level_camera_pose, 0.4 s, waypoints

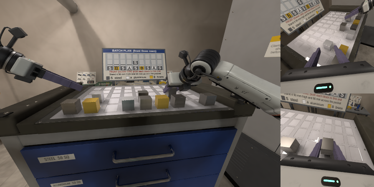R 162 156 505, -11 58 81, 99 0 13, 42. L -274 103 398, 60 57 56, 69 0 -73, 60. Base. Head 2 19. Camera 447, 0 33 95, 100 0 0
R541539376489558581599500513042 L432526350560557556569500427060 B500500500 E500500

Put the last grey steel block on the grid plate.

R528523371471558576593499537032 L431526349560557556569500427060
